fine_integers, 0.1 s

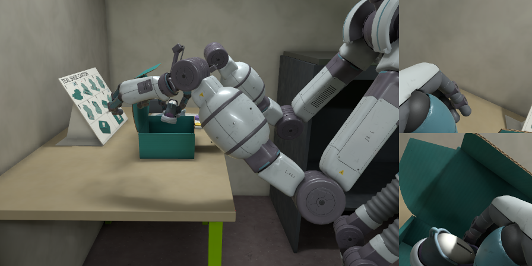R 793 -73 946, 23 3 -97, 96 16 23, 33, tips 21 29 153, 29 81 154, 5 84 154. L 845 191 1004, 49 -66 -57, -80 -60 0, 44, tips 22 -26 153, 30 -90 155, 5 -91 155. Base. Camera 441 1115 1217, 19 -94 -29, -98 -20 1
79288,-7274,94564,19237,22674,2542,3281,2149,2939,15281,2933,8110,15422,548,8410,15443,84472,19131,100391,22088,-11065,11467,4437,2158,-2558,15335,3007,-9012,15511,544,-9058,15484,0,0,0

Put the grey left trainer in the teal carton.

79964,-5186,91580,18619,23197,2804,1805,2244,4441,14963,2911,7112,15155,579,7850,15272,84476,19082,100378,22088,-11098,11468,4453,2168,-2542,15336,3011,-9007,15514,614,-9018,15476,13,9,2
